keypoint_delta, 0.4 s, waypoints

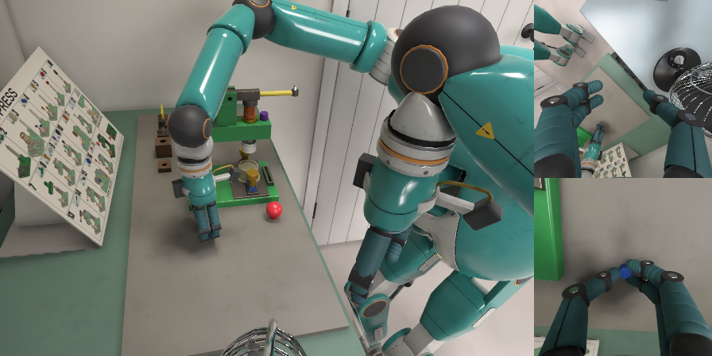R -98 565 559, 7 100 -5, 45 -7 -89, 6, tips 0 -12 145, 12 12 146, -12 11 146. L 133 330 278, 0 100 0, -53 0 -85, 56, tips 0 37 145, 12 -36 146, -12 -36 147. Base. Camera 599, 3 61 80, 100 -5 0

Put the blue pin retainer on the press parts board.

R501503500502500493496501504t500512495i500488495m500492497 L500500500498500495503500503t500500500i500500500 B500500500
